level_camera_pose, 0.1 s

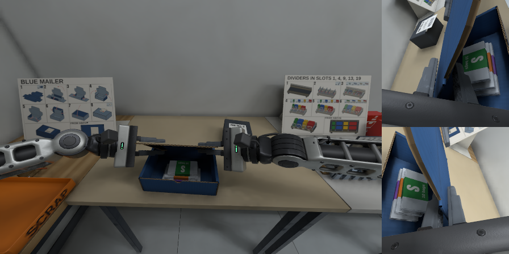R 37 272 293, -84 34 41, 2 -74 67, 9. L -95 273 299, 88 34 33, -4 74 -67, 24. Base. Camera 401, 0 55 83, 100 0 0
R509568323416534541502426567009 L476568325588534533496574433024 B500500500

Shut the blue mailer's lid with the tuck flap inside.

R509568323415534541503426567000 L471566323588534533496574433024
